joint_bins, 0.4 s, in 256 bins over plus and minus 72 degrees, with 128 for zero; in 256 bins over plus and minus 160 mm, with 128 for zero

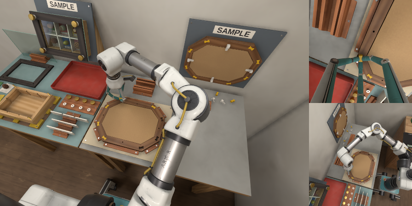R joints 131 17 -109 83 -65 77 68, 604 64 896, 7 8 -99, -99 13 -6, 6, tips 0 -9 199, 9 5 199, -8 4 199. Torso joints 173. Base. Camera 186 -238 1583, 53 13 -84, 25 -97 1

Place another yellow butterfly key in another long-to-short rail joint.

127 128 128 128 128 127 128 0 128 128 128 127 127 127 128 128 128 128 128 128 128
